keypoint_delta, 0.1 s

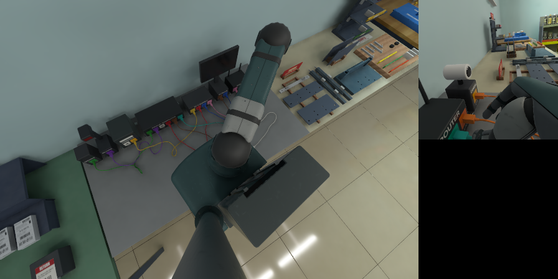R 239 818 656, -28 66 70, 92 -3 39, 12, tips 15 28 124, 15 65 126, 7 44 74. Base. Head -38 69. Camera 903, 0 93 36, 100 0 0

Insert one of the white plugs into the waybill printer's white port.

R495494494491501494500504497t500497500i500503499m499500499 B500500500
